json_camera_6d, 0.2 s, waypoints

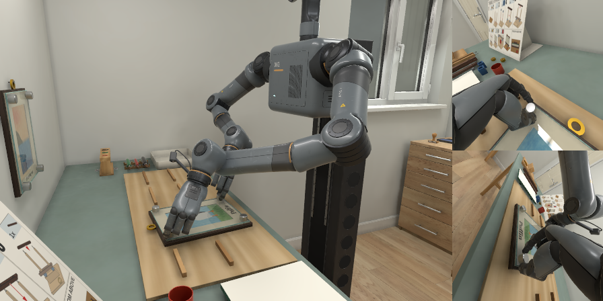R -22 148 1009, -38 92 13, -2 13 -99, 9, tips 17 29 124, 25 65 124, 6 44 75, -13 40 66. L -140 208 769, -36 88 32, 6 -32 94, 9, tips 16 -29 124, 25 -64 125, 6 -43 75, -13 -40 66. Base. Camera 425, 0 -97 -23
{"right": {"position": [-0.022, 0.148, 1.009], "rotation": [0.926, 0.375, 0.036, -0.016, 0.134, -0.991], "gripper": 0.009, "thumb": [0.017, 0.029, 0.124], "index": [0.025, 0.065, 0.124], "middle": [0.006, 0.044, 0.075], "ring": [-0.013, 0.040, 0.066]}, "left": {"position": [-0.140, 0.208, 0.769], "rotation": [-0.931, -0.360, -0.065, 0.059, -0.323, 0.945], "gripper": 0.009, "thumb": [0.016, -0.029, 0.124], "index": [0.025, -0.064, 0.125], "middle": [0.006, -0.043, 0.075], "ring": [-0.013, -0.040, 0.066]}, "base": [0.000, 0.000, 0.000]}

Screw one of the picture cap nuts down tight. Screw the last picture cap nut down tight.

{"right": {"position": [-0.023, 0.147, 1.009], "rotation": [0.928, 0.358, -0.101, -0.159, 0.138, -0.977], "gripper": 0.000, "thumb": [0.018, 0.040, 0.121], "index": [0.024, 0.054, 0.121], "middle": [0.006, 0.044, 0.072], "ring": [-0.013, 0.040, 0.064]}, "left": {"position": [-0.141, 0.208, 0.769], "rotation": [-0.935, -0.345, 0.081, 0.192, -0.301, 0.934], "gripper": 0.000, "thumb": [0.018, -0.040, 0.121], "index": [0.024, -0.052, 0.121], "middle": [0.006, -0.043, 0.072], "ring": [-0.013, -0.040, 0.063]}, "base": [0.000, 0.000, -0.001]}
